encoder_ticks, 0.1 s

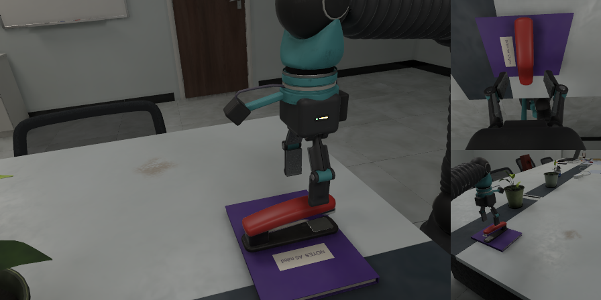R joints -14 9 73 0 97 14, 530 118 104, 0 0 -100, 0 -100 0, 68. Torso joints 136. Camera 704 464 352, -16 -88 -45, -97 22 -8
1888,2156,2884,2048,3152,2208,68,136

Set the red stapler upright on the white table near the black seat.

1888,2157,2888,2048,3147,2207,68,136
